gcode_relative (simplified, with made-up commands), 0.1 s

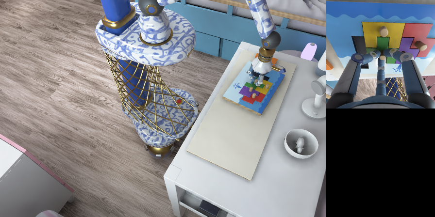R 536 147 735, -3 0 -100, -50 -87 2, 10, tips 0 -9 146, 14 9 146, -11 8 147. Base. Camera 720 -752 1729, -39 43 -81, 82 57 -10

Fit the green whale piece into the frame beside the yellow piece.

G91 G1 X0.0 Y0.0 Z0.0 A0.0 B0.0 C0.0 S12.7
M100 (thumb) 0.0 -1.4 0.2
M100 (index) 0.4 1.2 0.2
M100 (middle) -0.6 1.4 0.3
